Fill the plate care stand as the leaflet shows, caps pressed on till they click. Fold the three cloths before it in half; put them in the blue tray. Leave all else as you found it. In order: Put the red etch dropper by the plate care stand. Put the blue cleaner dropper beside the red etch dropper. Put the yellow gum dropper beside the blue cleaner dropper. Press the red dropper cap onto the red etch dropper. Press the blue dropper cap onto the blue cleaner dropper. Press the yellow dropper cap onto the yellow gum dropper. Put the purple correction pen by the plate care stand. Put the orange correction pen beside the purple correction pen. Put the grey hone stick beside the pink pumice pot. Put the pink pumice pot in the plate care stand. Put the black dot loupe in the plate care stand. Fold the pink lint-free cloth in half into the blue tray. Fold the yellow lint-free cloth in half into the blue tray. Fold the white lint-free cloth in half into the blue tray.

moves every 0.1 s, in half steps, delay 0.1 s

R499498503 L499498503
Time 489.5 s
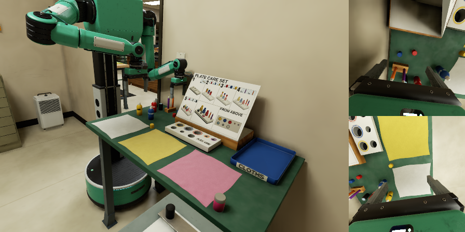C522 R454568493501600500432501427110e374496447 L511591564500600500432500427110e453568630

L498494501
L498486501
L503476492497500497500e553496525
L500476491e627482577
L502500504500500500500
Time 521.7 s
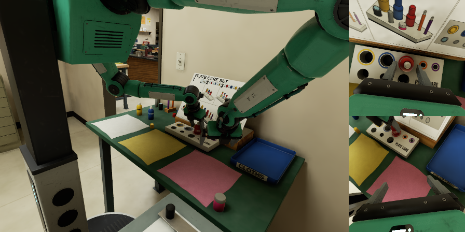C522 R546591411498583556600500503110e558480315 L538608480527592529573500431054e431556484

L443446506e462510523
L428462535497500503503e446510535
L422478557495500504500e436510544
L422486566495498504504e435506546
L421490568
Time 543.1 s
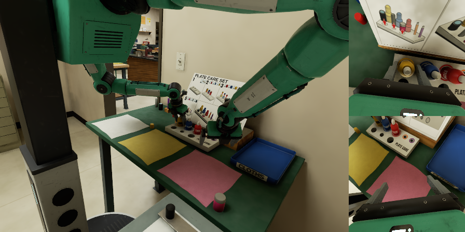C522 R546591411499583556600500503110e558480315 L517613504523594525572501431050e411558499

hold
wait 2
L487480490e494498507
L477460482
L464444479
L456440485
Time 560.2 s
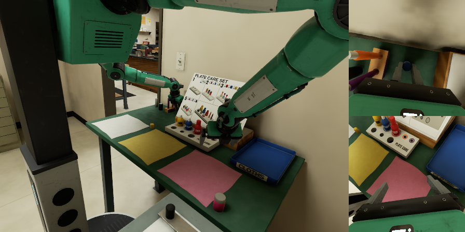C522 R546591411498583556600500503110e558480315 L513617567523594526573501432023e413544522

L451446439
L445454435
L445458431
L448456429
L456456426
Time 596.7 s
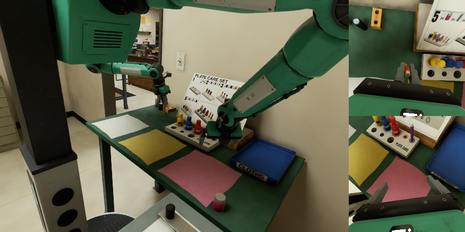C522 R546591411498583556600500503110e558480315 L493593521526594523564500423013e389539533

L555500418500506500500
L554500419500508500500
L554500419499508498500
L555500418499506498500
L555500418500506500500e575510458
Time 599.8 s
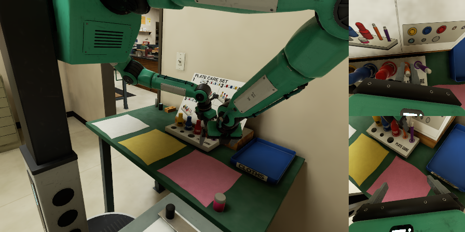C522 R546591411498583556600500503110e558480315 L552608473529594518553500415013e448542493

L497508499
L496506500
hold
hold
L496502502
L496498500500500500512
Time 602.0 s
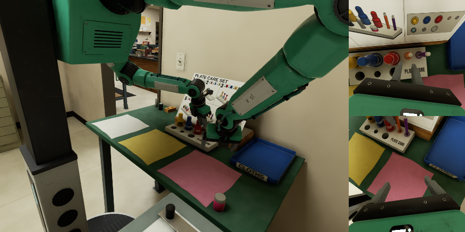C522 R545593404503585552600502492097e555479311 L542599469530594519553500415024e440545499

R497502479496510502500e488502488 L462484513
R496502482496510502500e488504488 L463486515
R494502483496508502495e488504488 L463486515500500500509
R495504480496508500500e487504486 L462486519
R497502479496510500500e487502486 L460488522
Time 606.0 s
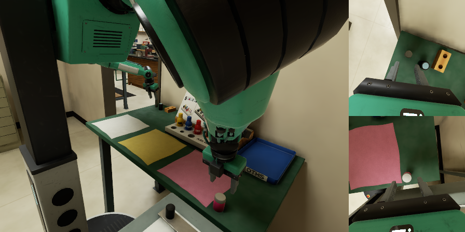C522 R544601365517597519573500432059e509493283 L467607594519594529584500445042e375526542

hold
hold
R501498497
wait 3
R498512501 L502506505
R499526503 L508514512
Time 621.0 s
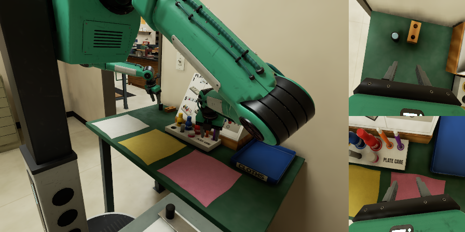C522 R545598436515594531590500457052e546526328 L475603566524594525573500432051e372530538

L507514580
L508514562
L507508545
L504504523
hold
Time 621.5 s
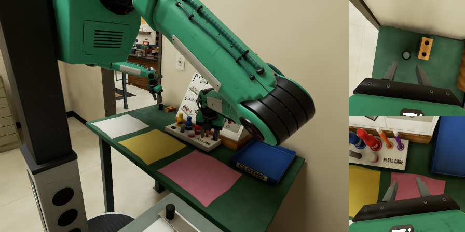C522 R545599436515594531590500457052e546526328 L477607581524594525573500432051e378529540

L497498499
hold
hold
L502506505
L508514512
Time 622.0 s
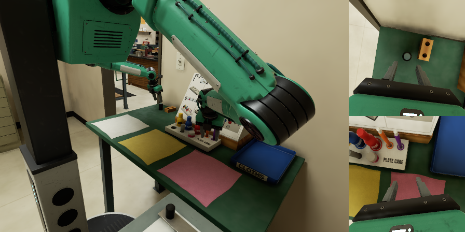C522 R545598436515594531590500457052e546526328 L477608582524594525573500432051e379529540

L513522514
L514526516501500502500
L511528515
L509526509
L505520506e523502498
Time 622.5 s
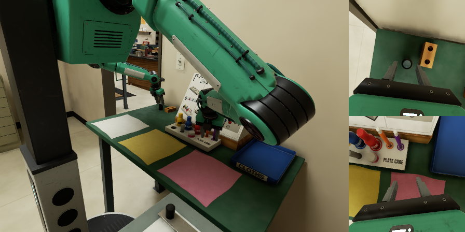C522 R545599436515594531590500457052e546526328 L480614586523594525573501432051e385531539

L504514505
L501506502
hold
hold
L497498499
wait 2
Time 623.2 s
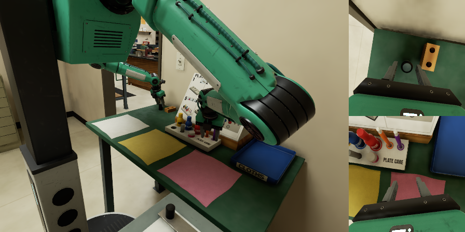C522 R545598436515594531590500457052e546526328 L481617587523594525573501432051e388532538

hold
L499498498500500500495
hold
L499498498500500500495
hold
L497498499500500500495
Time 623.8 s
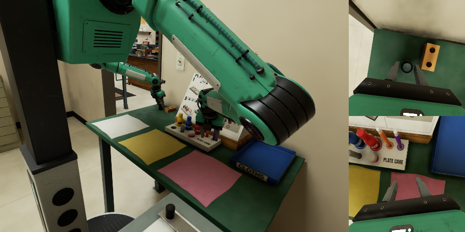C522 R545598436515594531590500457052e546526328 L481617587523594525573501432041e388532538

hold
L497498499499500498495
hold
L499498498500500500495
hold
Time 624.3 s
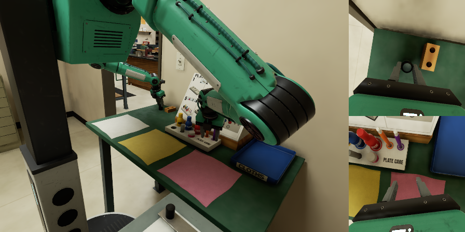C522 R545598436515594531590500457052e546526328 L481617587523594525573500432031e388532538

L499498498500500500495
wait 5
L499498498
hold
hold
L496476495
L494454492
L491438484
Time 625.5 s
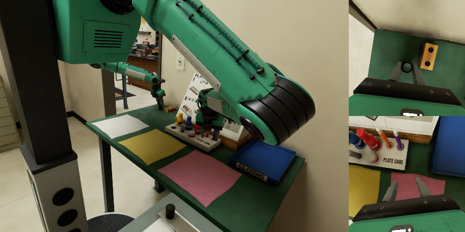C522 R545599436515594531590500457052e546526328 L481613586523594525573500432030e385531539

L491434471
L494448443
L499470415
L503486398
R499498498 L504492395e491514489
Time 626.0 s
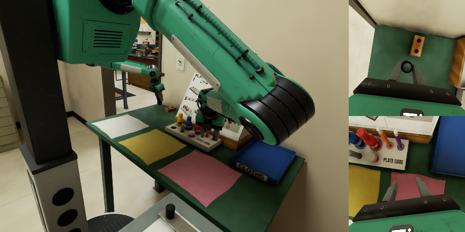C522 R545598436515594531590500457052e546526328 L480602568523594525573500432030e377530539

L504494395500500500500e496516486
L503496398e501520482
L504496395e504524480
L504496395e510526478
L506494396e515528476
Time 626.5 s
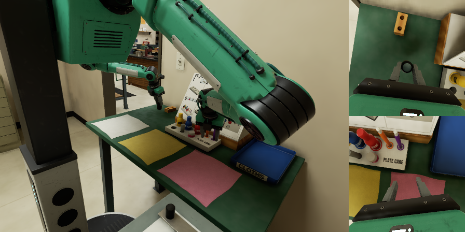C522 R545598436515594531590500457052e546526328 L482600540523594525573500432030e377536534

L511496397e523530472
L523500400e537534470
L536502405e552536466
L547504409e562536463
L552506411e569534458
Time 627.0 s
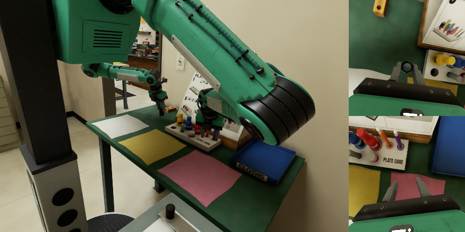C522 R545598436515594531590500457052e546526328 L488600516523594525573500432030e384543528

L554506415e570530456
L553508417e567526455
L545514438e555520462
L536518464e542512472
L527518481
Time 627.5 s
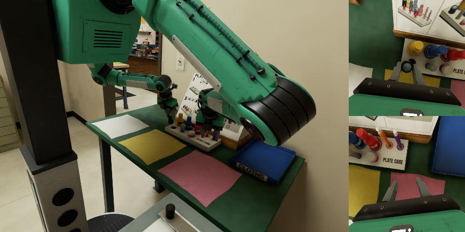C522 R545599436515594531590500457052e546526328 L504604495523594525573501432030e404551515

L517514490
L509506496
hold
hold
L496498500
hold
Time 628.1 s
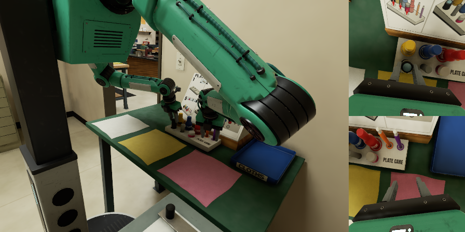C522 R545598436515594531590500457052e546526328 L507606494523594525573500432030e407552513

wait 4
L496498502
hold
hold
hold
L496504502
L496508502
L496510502
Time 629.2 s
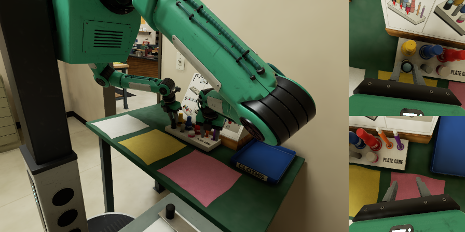C522 R545598436515594531590500457052e546526328 L506607494523594525573500432030e406552513

L496512502
L497514499
L497516499
L497518499
L496522500
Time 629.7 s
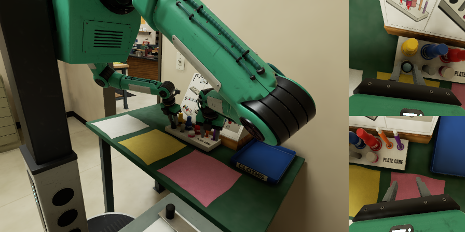C522 R545598436515594531590500457052e546526328 L506611494523594525573500432030e406553512

L497520499
L498516501
hold
hold
hold
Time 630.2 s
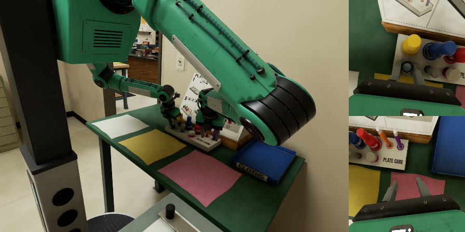C522 R545598436515594531590500457052e546526328 L506615494523594525573500432030e406553511

L496502502
L496500502500500500517
hold
L498498501
hold
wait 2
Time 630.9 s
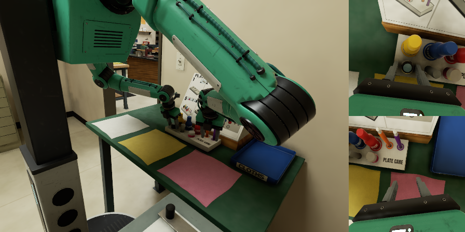C522 R545598436515594531590500457052e546526328 L506615494523594525573500432047e406553511

hold
L497498499
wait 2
L492478497
L488458492e496494515
L481446491500498500500e493492518
L475444494500494500500
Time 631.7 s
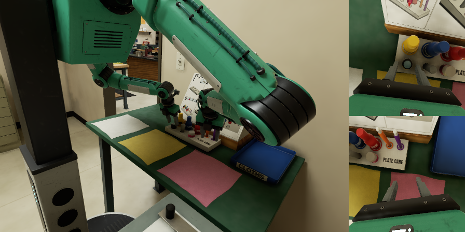C522 R545599436515594531590500457052e546526328 L505609493523594525573500432047e405553512

L473458499498484501500
L475478503496472502500
L476488504495468502500
L474490505494468501503
L470490507496468500500
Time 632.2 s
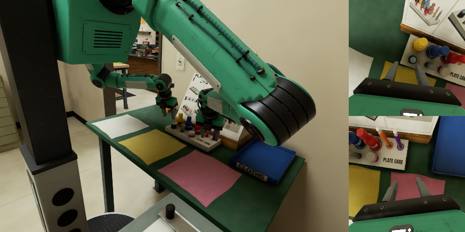C522 R545598436515594531590500457052e546526328 L499601493517595526586499448050e402554511

L469492509496466502500
L471492509496466502500e492506488
L472490506496468502500e493506490
L472492506495468502500e490508487
L472492506495468502500
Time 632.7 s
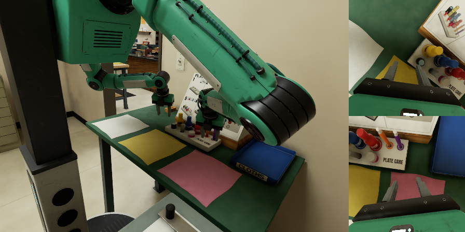C522 R545599436515594531590500457052e546526328 L491599495507596526597499477050e398556508

L470490507496466500500
L470492507496468500500
L474492505496470502500
L476492504496472502500
L480494505498478501500
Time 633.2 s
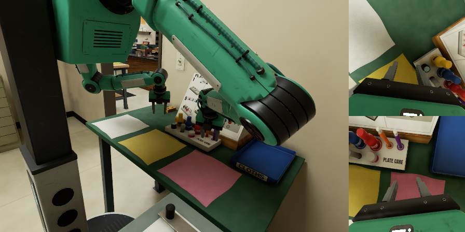C522 R545598436515594531590500457052e546526328 L484597497498598522599499510050e394560502

L484496503498484501500
L490496502498492501500
hold
hold
hold
B501500495
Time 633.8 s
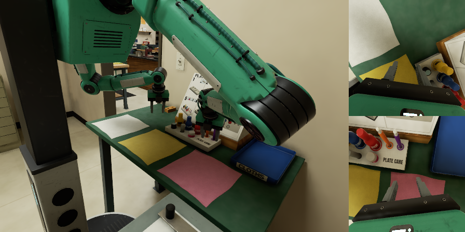C522 R545598436515594531590500457052e546526328 L482596498496598521598500518050e393560500

B502501486
B504501475
B506502466
B507502457
B509502448
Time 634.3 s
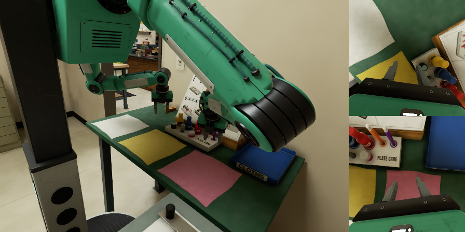C522 R548598427518594530586500450052e539526318 L490596494498598521600500509050e405560505

B510503441
B511503434
B512503429
B513503424
B512503422
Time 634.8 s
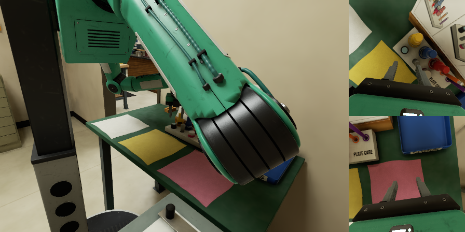C522 R553598401524594525572500430052e516526297 L513596480503598521599500485050e434560511

B513503420
B513504421
B513504422
B513503423
B512503428
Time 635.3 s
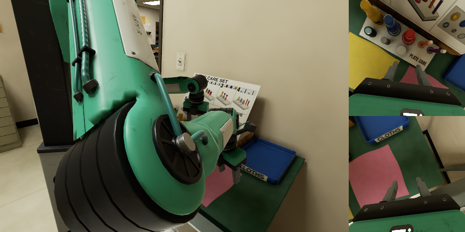C522 R550598371530594517550500414052e490526282 L533596458509598519591500458050e462560510

B511503433
B510503439
B509502447
B508502454
B506502464
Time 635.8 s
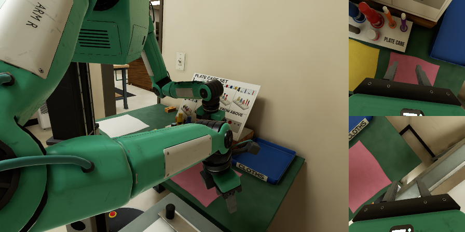C522 R540598344534594509526500403052e458526273 L547596432513598516577500436050e493560501

B504501473
B502501483
hold
hold
hold
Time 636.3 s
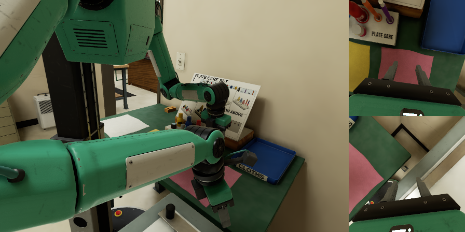C522 R536598338534594506519500402052e451526273 L549596425514598515572500431050e499560498

hold
hold
hold
hold
hold
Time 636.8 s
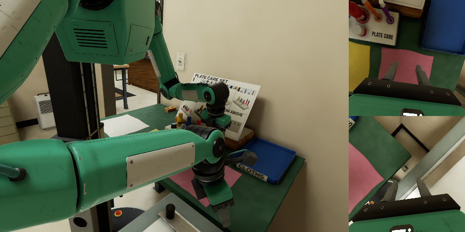C522 R536599338534594506519500402052e451526273 L549596425514598515572500431050e499560498

R498498505502502499500
R498498514507504501500
R496498526514508502500
R497496537522514501500e501502502
R493494549530520504500e503502501
R494490560538524507500e502504504
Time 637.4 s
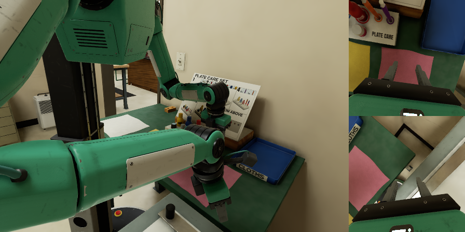C522 R536598344534593516511513401052e451526274 L549596425514598515572500431050e499560498

R496484570545530508500e500508504
R497476576551536512500e500508504
R497468582559540515500e498508505
R501458585566544521500e499508507
R505448585571550527500e499510507
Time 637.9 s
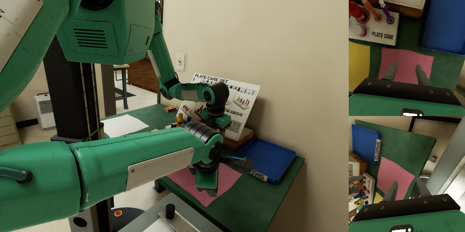C522 R535592364533581548475557422052e450529275 L549596425514598515572500431050e499560498

R513436582576554532500e499510507
R519424577583558539500e498512510
R527416565588560546500e498512510
R535412548593562551500e497512508
R544410529598564557500e496512511
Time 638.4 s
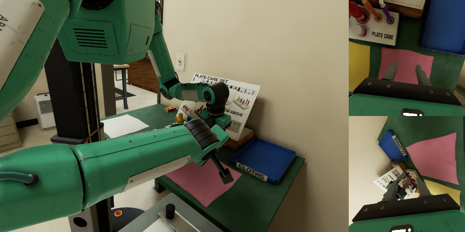C522 R540573383544545578426568503052e449532278 L549596425514598515572500431050e499560498

R552414509602564562500e497514512
R559424489604564565500e497514512
R560438469607564568500e496516515
R562456453608562565500e496518515
R559480436604562565500e497520517
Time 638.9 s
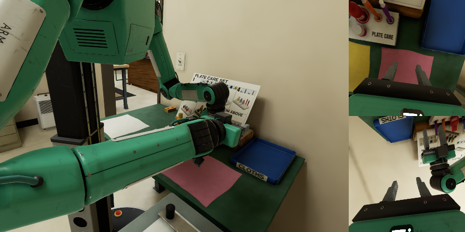C522 R556553380575508566438473574052e448535280 L549596425514598515572500431050e499560498

R550500430598562561500e497518517
R538522428586560556500e498516516
R526540431577558553500e500516515
R513556437568554553500e504514514
R500568445559552554500e503512512
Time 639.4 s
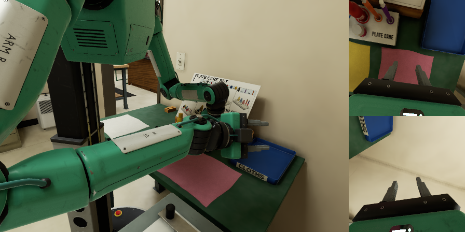C522 R568558361595518525509406533052e448539284 L549596425514598515572500431050e499560498

R485574456552548553500e506512513
R471576469546544554500e505512511
R459576481542542554500e508512512
R449570494537538554500e508510512
R443566504534532552500e507508510
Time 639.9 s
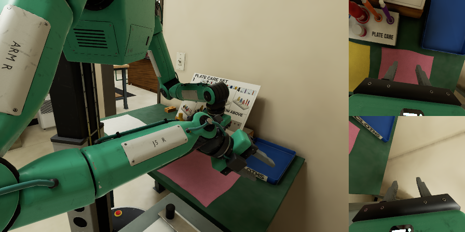C522 R561579351581559503558422475052e448542287 L549596425514598515572500431050e499560498

R437558511529528550500e509508509
R433550517527526549500e509508509
R435538520523522547500e509508509
R435530522519518542500e506508508
R438524523515516539500e506508508
